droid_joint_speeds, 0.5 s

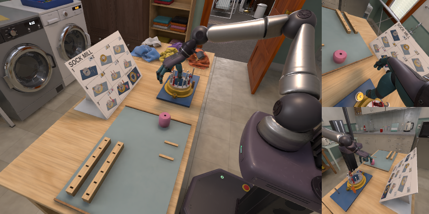R joints 81 63 78 99 -43 43 -36, 524 -158 156, 0 0 -100, 80 60 0, 72, tips 15 4 125, 24 91 126, 6 91 125, -10 40 66, -21 40 59. Torso joints 619. Base. Camera 286 516 624, 28 -69 -67, -90 -43 7

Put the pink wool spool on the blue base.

[-0.34, -0.31, -0.29, 0.56, -0.16, -0.66, 0.51, 0.22, 0.000, 0.000, 0.000, 0.000, 0.002, 0.000, 0.000, 0.000, 0.000, 0.000, 0.000, 0.000, 0.000, 0.000, 0.000, 0.000, 0.000, 0.000, 0.000]
